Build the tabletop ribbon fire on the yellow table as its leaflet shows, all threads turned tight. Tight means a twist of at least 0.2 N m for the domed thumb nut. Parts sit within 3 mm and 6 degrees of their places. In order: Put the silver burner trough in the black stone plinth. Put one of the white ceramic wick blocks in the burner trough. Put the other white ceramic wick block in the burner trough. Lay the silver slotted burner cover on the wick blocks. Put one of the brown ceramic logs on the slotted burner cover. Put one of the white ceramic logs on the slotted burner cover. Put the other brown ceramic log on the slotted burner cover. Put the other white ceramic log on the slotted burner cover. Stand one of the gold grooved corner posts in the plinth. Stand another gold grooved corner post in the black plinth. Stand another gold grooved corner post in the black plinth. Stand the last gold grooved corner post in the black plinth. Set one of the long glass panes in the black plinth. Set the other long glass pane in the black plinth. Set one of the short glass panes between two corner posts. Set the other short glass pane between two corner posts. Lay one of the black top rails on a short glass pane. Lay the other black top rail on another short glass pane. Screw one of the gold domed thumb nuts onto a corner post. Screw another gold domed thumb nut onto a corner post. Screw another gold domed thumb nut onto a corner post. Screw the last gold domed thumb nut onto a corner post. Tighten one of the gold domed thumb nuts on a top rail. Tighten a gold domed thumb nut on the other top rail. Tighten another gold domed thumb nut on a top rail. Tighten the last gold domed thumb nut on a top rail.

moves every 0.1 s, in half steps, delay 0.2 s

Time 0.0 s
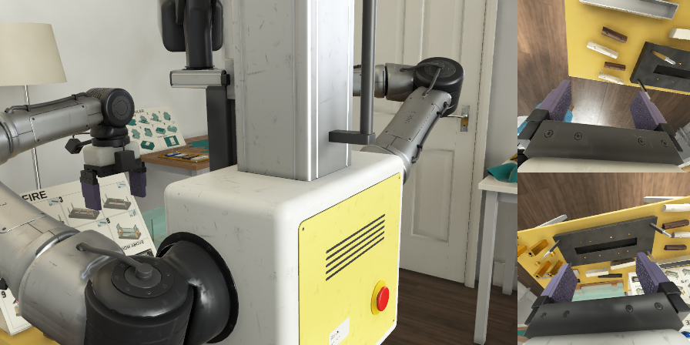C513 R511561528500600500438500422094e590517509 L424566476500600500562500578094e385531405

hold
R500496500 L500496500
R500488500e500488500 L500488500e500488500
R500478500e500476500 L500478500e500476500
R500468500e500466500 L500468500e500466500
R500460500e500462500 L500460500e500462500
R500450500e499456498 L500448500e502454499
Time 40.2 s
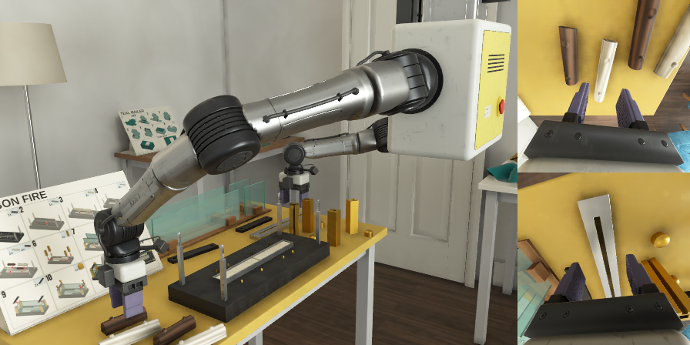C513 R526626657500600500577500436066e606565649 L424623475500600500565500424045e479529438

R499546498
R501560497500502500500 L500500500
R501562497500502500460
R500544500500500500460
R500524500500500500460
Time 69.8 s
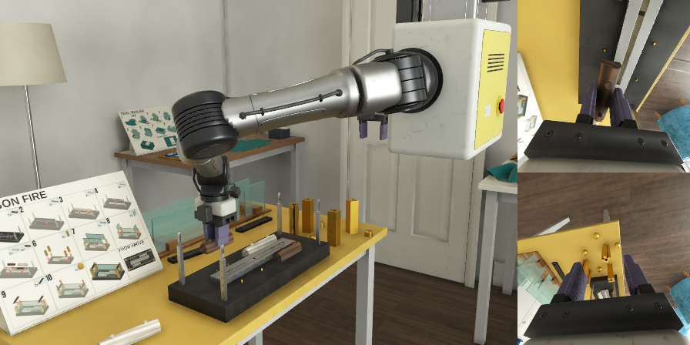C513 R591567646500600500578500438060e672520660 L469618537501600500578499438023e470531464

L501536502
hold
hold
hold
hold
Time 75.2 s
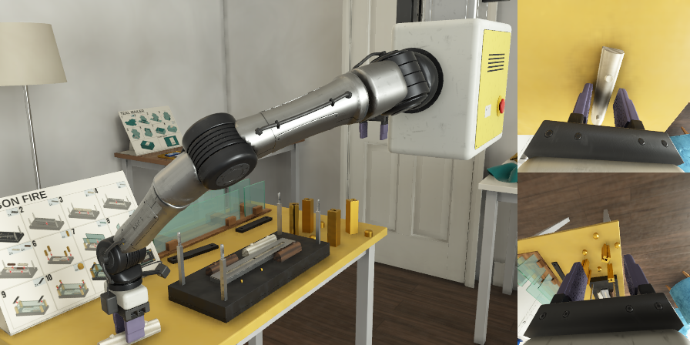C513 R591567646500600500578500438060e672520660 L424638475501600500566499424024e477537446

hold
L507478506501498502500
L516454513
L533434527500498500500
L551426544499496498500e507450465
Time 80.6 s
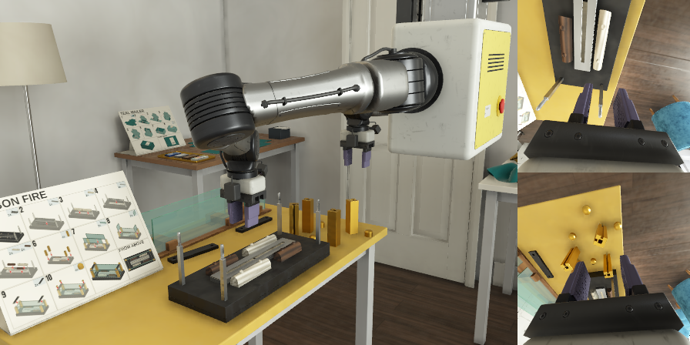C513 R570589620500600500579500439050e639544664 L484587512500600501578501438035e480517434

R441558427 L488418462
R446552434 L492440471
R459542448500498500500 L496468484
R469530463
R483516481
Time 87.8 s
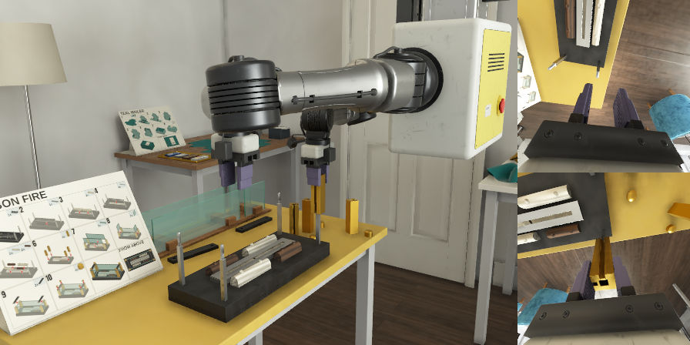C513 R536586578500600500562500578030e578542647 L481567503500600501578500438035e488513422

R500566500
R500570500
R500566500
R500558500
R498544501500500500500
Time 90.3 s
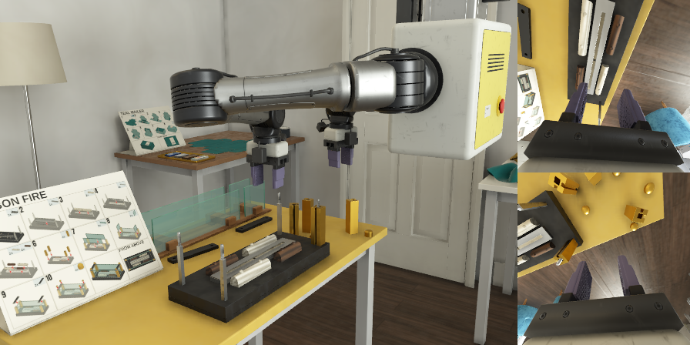C513 R561578609499600500582500558044e619532666 L502581554500600500583500444049e466518482

R577472595500526500500e646452501 L544528609500496500500
R576472594500524500500 L544528609502496499500
R574474593502524499500 L546530609502494499500
R570476588502524499500 L545530607
R558480571500520500500 L543528608500496500500
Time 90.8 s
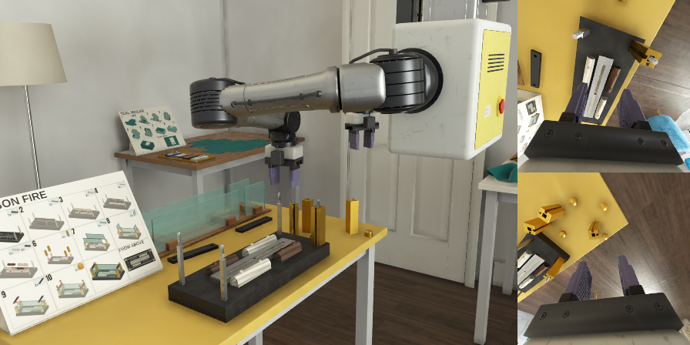C513 R582571634500600500593500537044e657521665 L515589583500600500585500448049e473525516

R542484554500514500500 L544530609500496500500
R521492528 L543532608501496502500
R506498508 L541532607501496502500e572520589
R500500500 L539534603502496499500e579520584
L536536596502496499500
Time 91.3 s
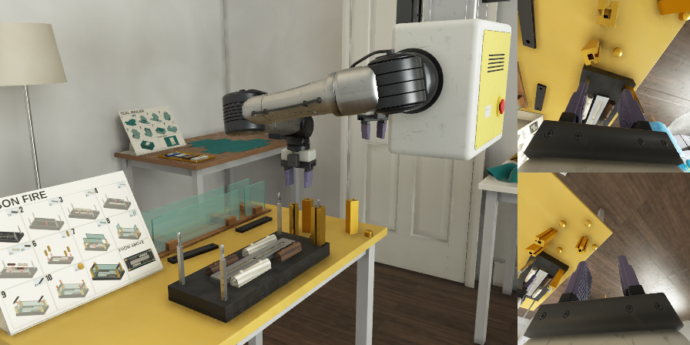C513 R591567646500600500596500527044e672517660 L528597613500600499587499451049e490533543

L529534574501496502500
L520530552
L506518526
L499506507
L496502500
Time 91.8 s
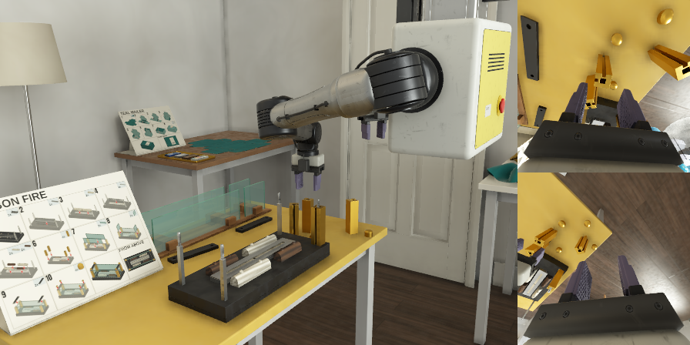C513 R591567646500600500596500527044e672517660 L535605630500600499588500453049e508538556

hold
hold
hold
L497524499
L499548498502498499500
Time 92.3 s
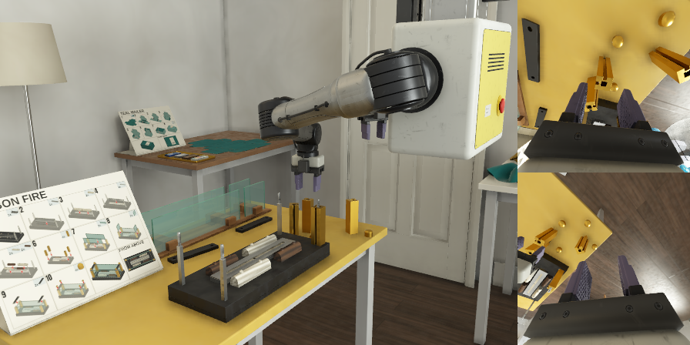C513 R591567646500600500596500527044e672517660 L535605630500600500588500453049e508538556

L501562497
L500560500500498500460
L500544500500498500460
L500524500500500500460
hold
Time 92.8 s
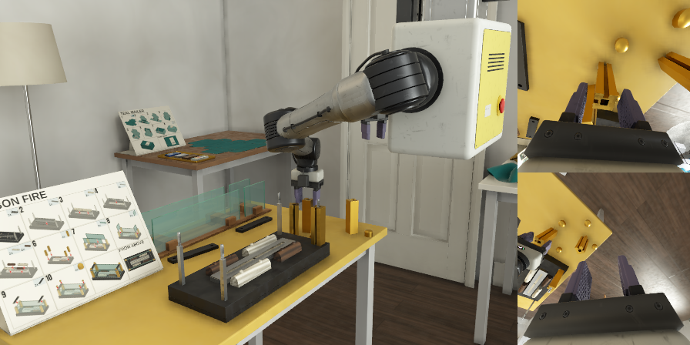C513 R591567646500600500596500527044e672517660 L535619630500600500589500455049e512547556

L500502500
hold
L500500500500500500460
L500500500500500500463
hold
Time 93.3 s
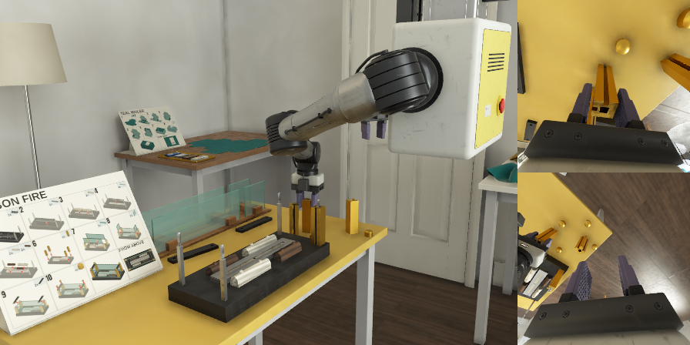C513 R591567646500600500596500527044e672517660 L535620630500600500589500454030e513547556

hold
hold
L500474500e487478501
L500444500
L495414498
L494394492
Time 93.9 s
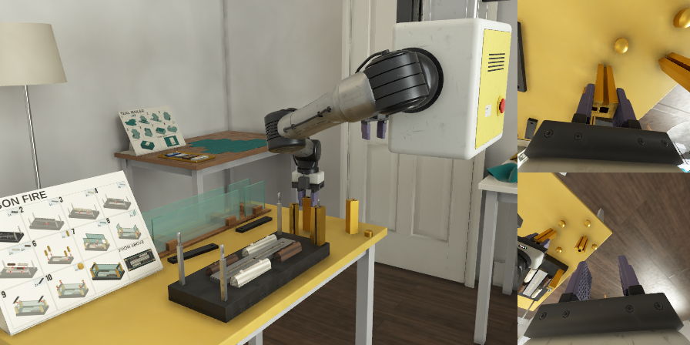C513 R591567646500600500596500527044e672517660 L535615630500600500589500454030e510543556

L490384482e451430486
L486382473
L480388458500502500500
L473398442
L464412426499504498500
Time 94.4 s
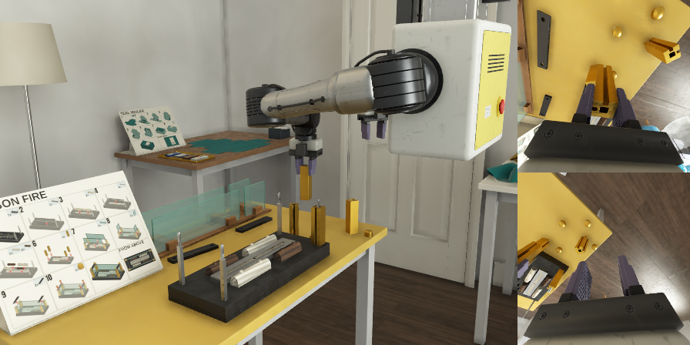C513 R591567646500600500596500527044e672517660 L532585624500600501589500454030e497527551

L459428413e431452425
Re498496501 L453446400498504501500
L450462393498504501500
L450478391499504498500
L449494389499506498500
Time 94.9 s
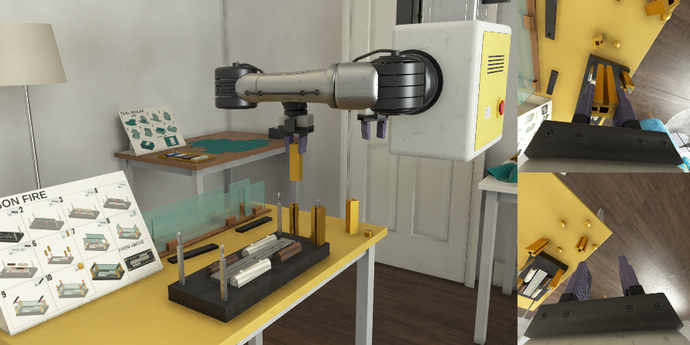C513 R591567646500600500596500527044e672516660 L520567600500600501587501451030e479514530

L448500387498506501500
L448504387498504501500
L446506388498504501500
L445506386500504500500
L447506385499504498500
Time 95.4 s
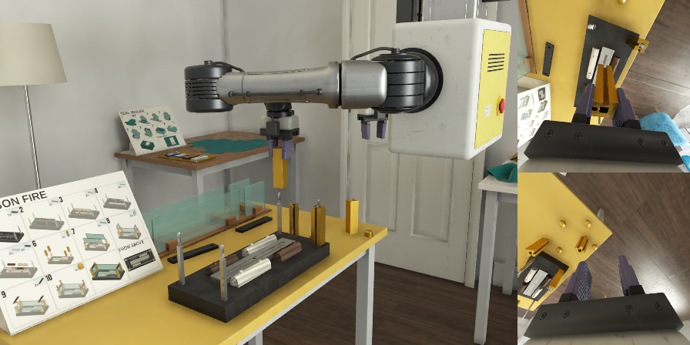C513 R591567646500600500596500527044e672516660 L505567567500600501584500446030e467515498

L448506387497506499500
L449508389498506501500e510496365
L448508387500504500500e522494363
L448506387500504500500e533494369
L448506387498504501500
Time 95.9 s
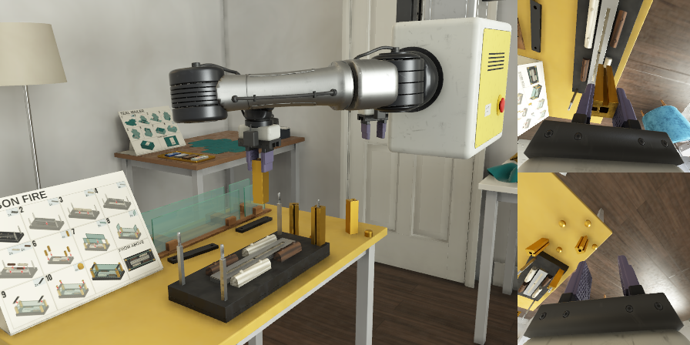C513 R591567646500600500596500527044e672516660 L491569537500600501582500443030e468515462

L449506389498504501500
L450510391500504500500
L450512393500504500500
L453512400498504501500
L462516420498504501500
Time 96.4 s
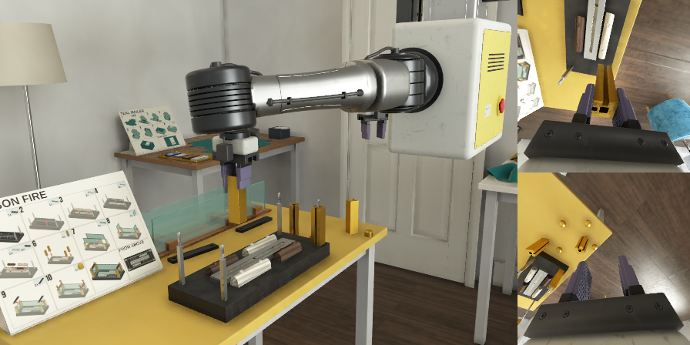C513 R591567646500600500596500527044e672516660 L479571510501600501580500440030e483515429

L474518444
L488512471500502500500
hold
hold
hold
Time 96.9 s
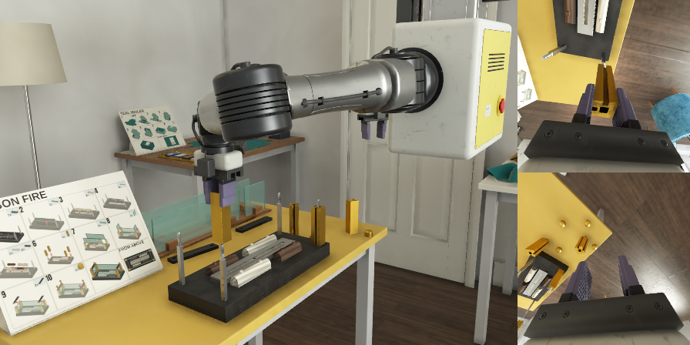C513 R591567646500600500596500527044e672516660 L473575497500600500578500438030e491515419

hold
L497502499
L497506499
L498510501
L500510500
L500510500
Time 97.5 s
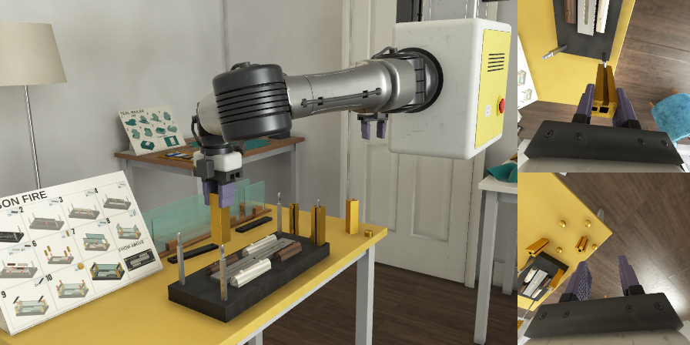C513 R591567646500600500596500527044e672516660 L472576497500600500578500438030e491515419

L500510500
L500510500
L500510500
L500510500
L500510500
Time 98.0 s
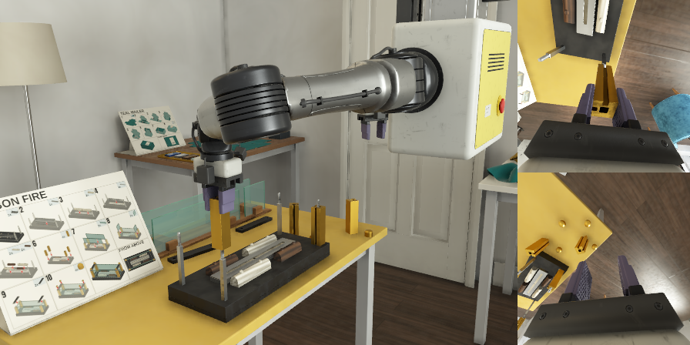C513 R591567646500600500596500527044e672516660 L472579497500600500578500438030e491516419

L500510500
L500510500
L500510500
L498510501
L499510498
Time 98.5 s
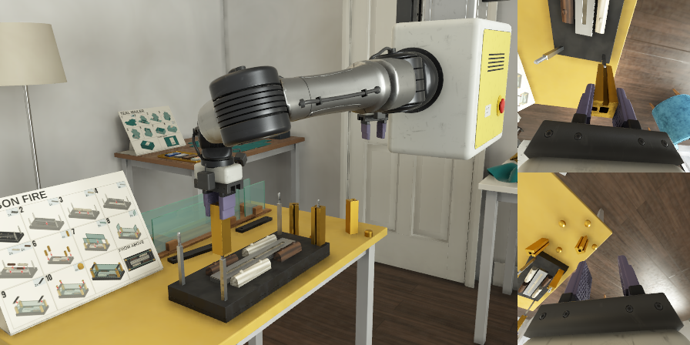C513 R591567646500600500596500527044e672516660 L472582497500600500578500438030e490516420

L499510498
L500510500
L500510500
L500508500
L500506500
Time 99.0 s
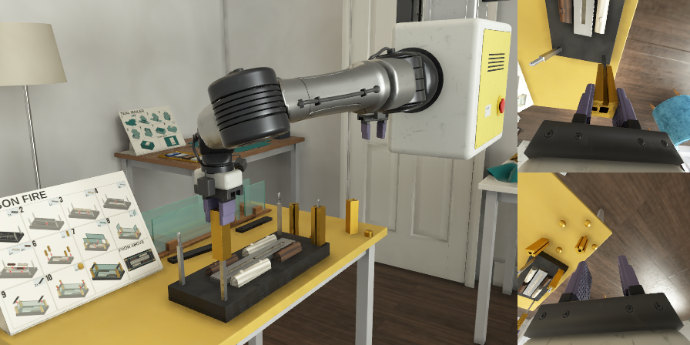C513 R591567646500600500596500527044e672516660 L472586497500600500578500438030e490517420

hold
hold
hold
L499522498
L499548498
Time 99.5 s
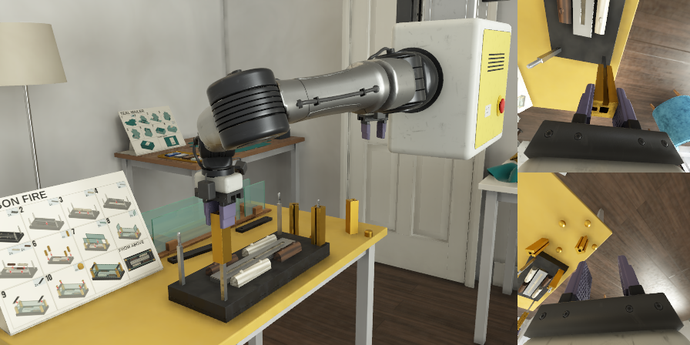C513 R591567646500600500596500527044e672516660 L472587497500600500578500438030e490517421

L500566500
L500570500
L500564500e483512522
L499556498
L497542499
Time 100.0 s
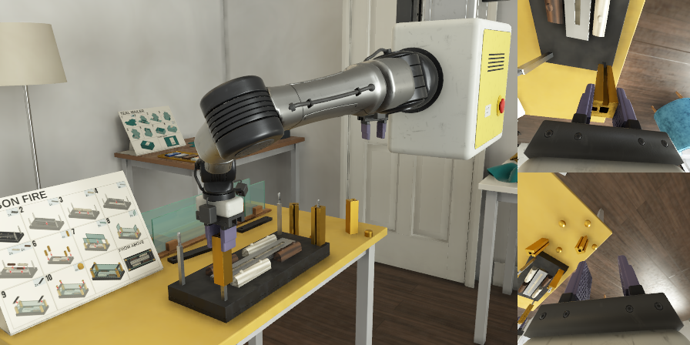C513 R591567646500600500596500527044e672516660 L472603497500600500578500438030e486521425

L499530498498500501514
L499514498
hold
hold
hold
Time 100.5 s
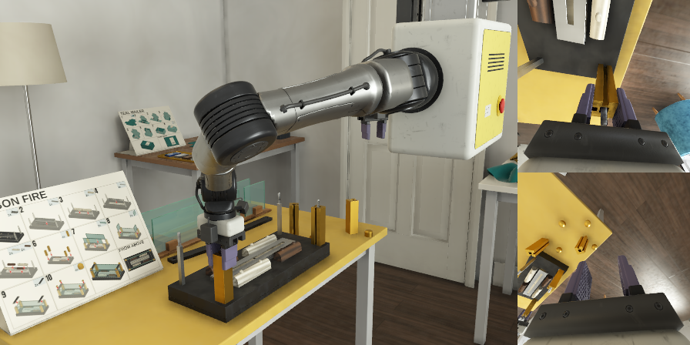C513 R591567646500600500596500527044e672516660 L472610497500600500578500438035e485523427

L501500502
hold
hold
hold
R487516486500500500506 L500472500
R472532470500498500500 L502442504500500500506
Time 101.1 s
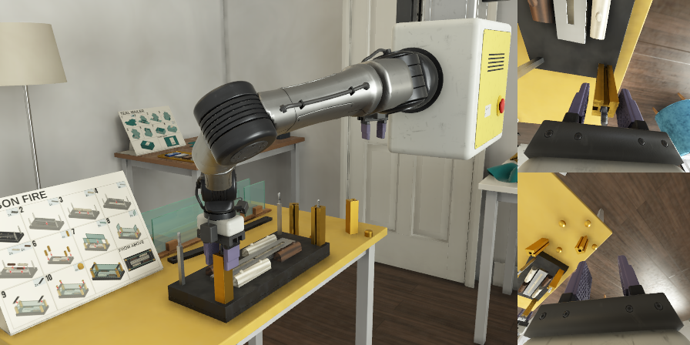C513 R591567646500600500596500527044e672516660 L472610497500600500578500438044e485523427

R455552454500496500500 L505416517500496500500
R446568445500496500500 L515406539500494500500
R443580442500496500500 L529428574500490500500
R444586444500496500500 L542460604500486500500e446504577
R451590451500496500500 L548486619502484499500e437512609
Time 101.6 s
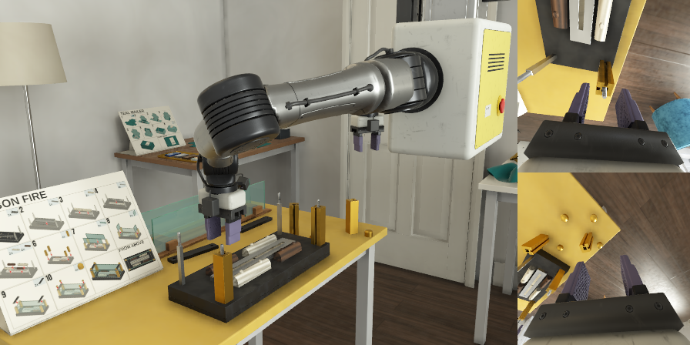C513 R579582634500600500595500530050e654526666 L476591505500600500581500441049e484520428

R461590460 L549500621502484499500e441514623
R476578473498498501500 L551508620500484500500
R488558488 L551508620500484500500
R497532497 L551508622502484499500
L549506621502484499500
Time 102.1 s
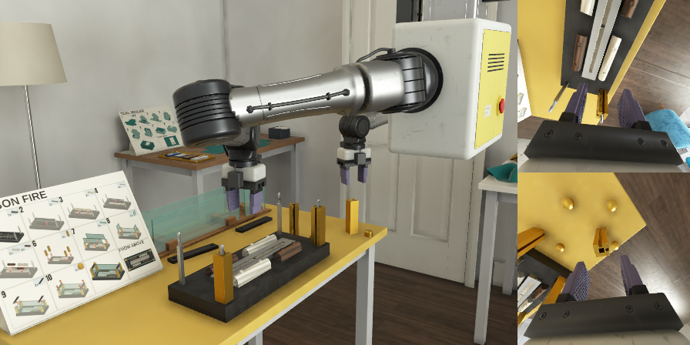C513 R570604625500600500595500532050e639539665 L489590538499600500589500454050e469524461

L548506619500484500500e492516636
L549506621500484500500
L549506621502484499500
L548506619502484499500
L548506619500484500500
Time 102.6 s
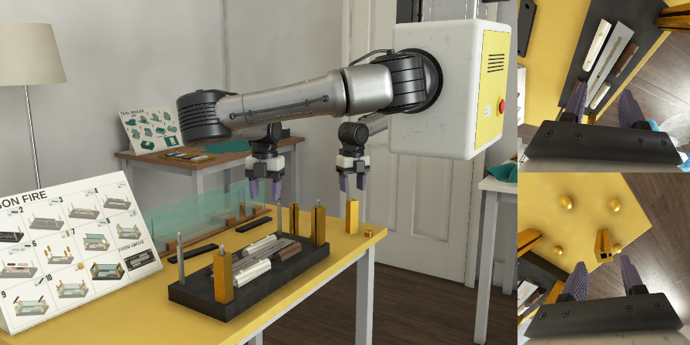C513 R570605625500600500595500532050e639540665 L501591567499600500594500467050e469530497

L548506619500484500500e542512619
L548506619502484499500e550512613
L547510617502484499500e559514610
L544526609500486500500e566520600
L539540597501488502500e567524587
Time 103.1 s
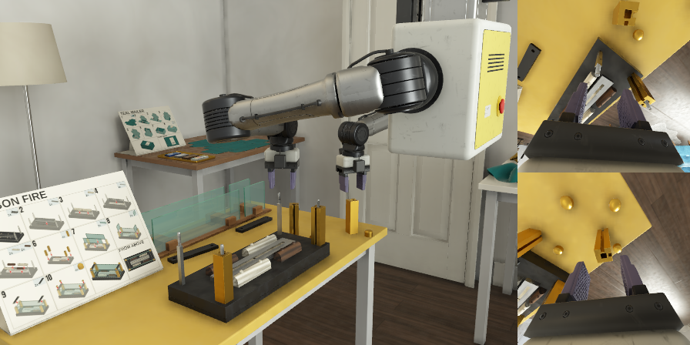C513 R570605625500600500595500532050e639540665 L516593602500600499599500483050e482534530

L525552565503492501500
L511556532503496501500
L499538509
hold
L497500499500500500500
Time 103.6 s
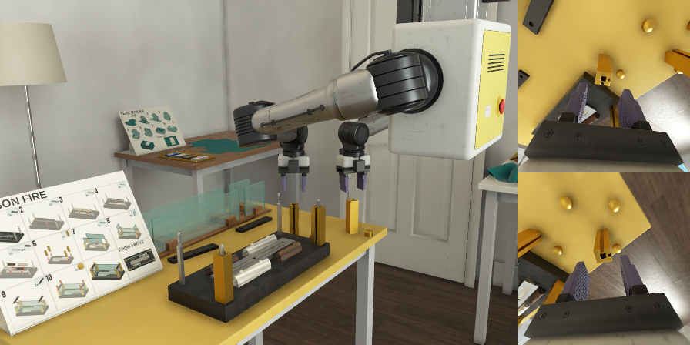C513 R570605625500600500595500532050e639540665 L522605618500600500600500490050e494541543

hold
hold
hold
L498524501
L499548503
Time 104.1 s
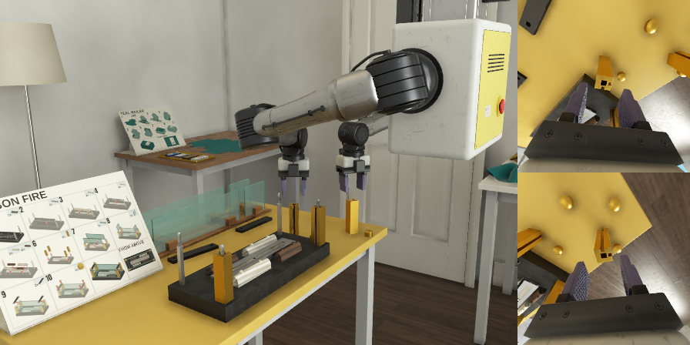C513 R570605625500600500595500532050e639540665 L522605618500600500600500490050e494541543

L502564499502498499500
L502562499502498499460
L499546498500500500460
L500524500500500500460
L498508501501500502460
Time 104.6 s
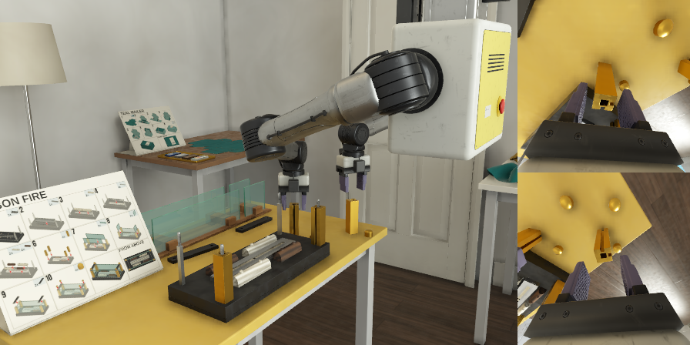C513 R570605625500600500595500532050e639540665 L522620618500600500600500491041e498549543

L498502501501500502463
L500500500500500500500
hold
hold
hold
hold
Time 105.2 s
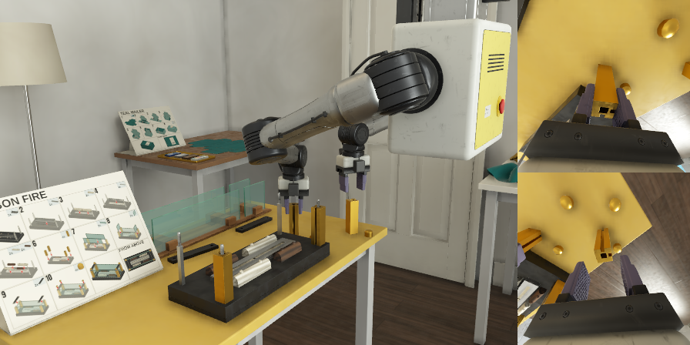C513 R570605625500600500595500532050e639540665 L522620618500600500600500491030e498550543

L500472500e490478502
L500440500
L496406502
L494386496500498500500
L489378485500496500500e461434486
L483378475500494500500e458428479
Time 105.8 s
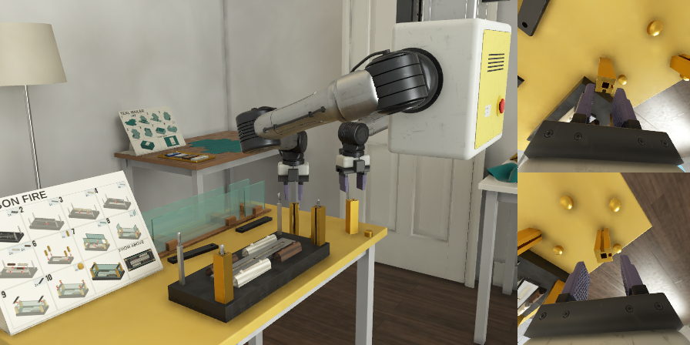C513 R570605625500600500595500532050e639540665 L522599617500600501600500492019e493540542

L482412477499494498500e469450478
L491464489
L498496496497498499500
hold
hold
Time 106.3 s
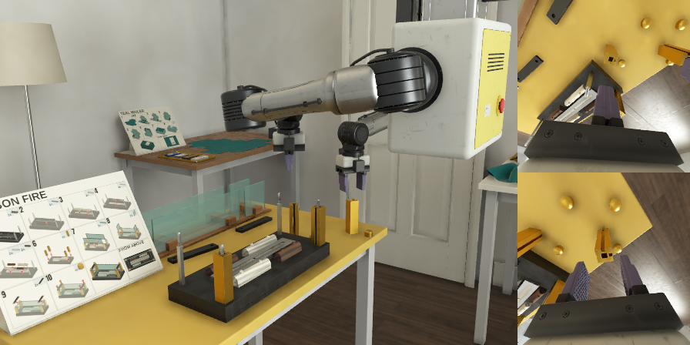C513 R570605625500600500595500532050e639540665 L519584613500600500600500495000e486530538

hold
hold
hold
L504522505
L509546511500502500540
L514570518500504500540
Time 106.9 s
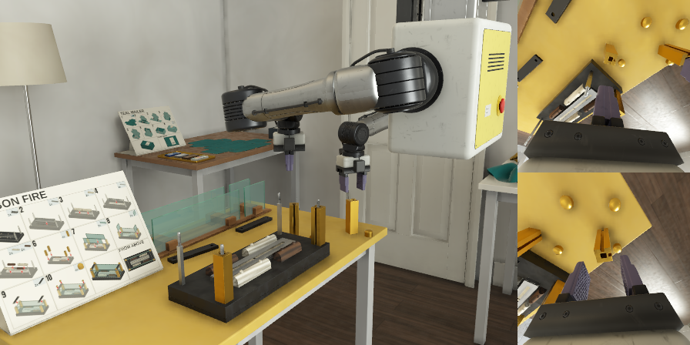C513 R570605625500600500595500532050e639540665 L519584613500600500600500495000e487531539

L515580520500504500540
L513574516500504500540
L508556509500502500537
L502530504
L499510503
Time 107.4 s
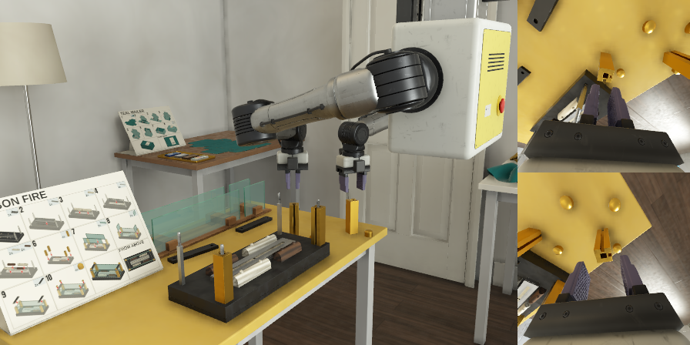C513 R570605625500600500595500532050e639540665 L522603618500600500600500492026e494541543

hold
hold
L502522499501502502500
L502548499e512520502
L502562499e517526504
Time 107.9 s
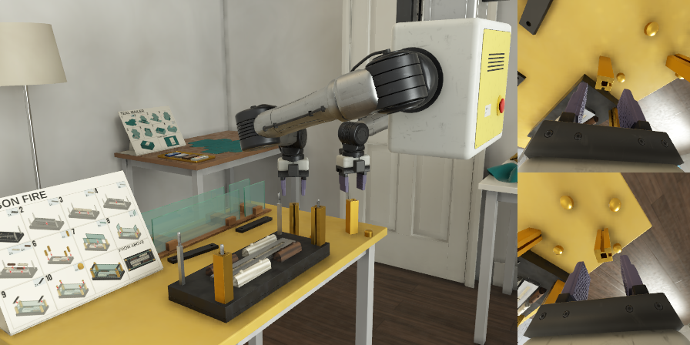C513 R570605625500600500595500532050e639540665 L522606618500600500600500492050e495543543

L501560502502502499460e517526504
L500544500502502499460e513524501
L500524500500500500460e509514501
hold
L500502500500500500460
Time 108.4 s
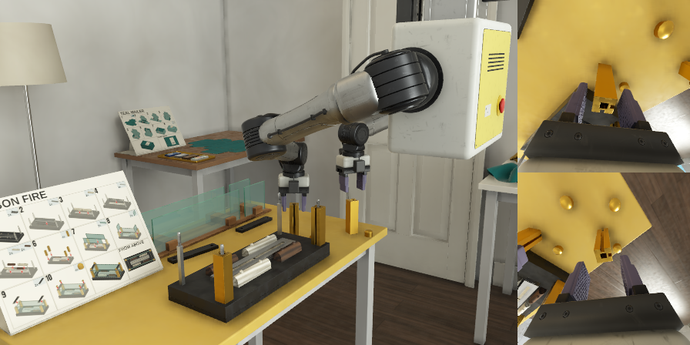C513 R570605625500600500595500532050e639540665 L522620618500600501600500491049e499549544

L500498500500500500463
hold
hold
hold
hold
hold
